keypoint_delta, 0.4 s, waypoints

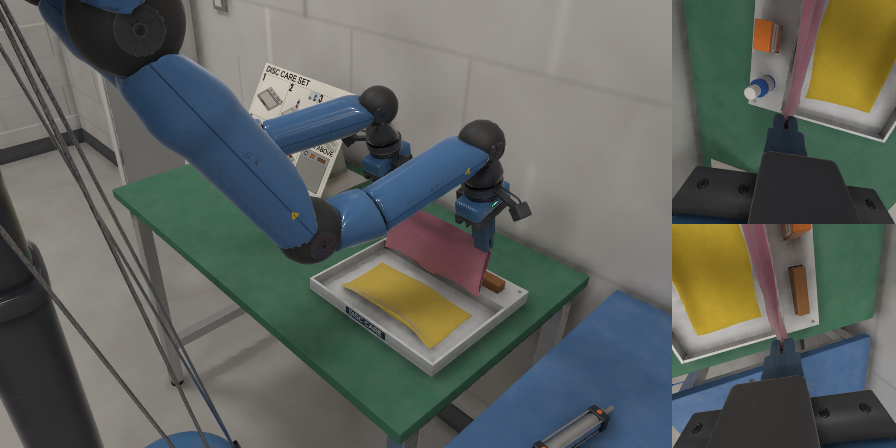R 270 586 867, 19 97 17, 72 -25 65, 3. L 117 586 1037, 19 97 16, -73 25 -64, 3. Base. Camera 766, 0 53 85, 100 1 0

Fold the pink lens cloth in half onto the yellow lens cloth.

R501501500496500497502498502 L502501500497501497503498503 B500500500
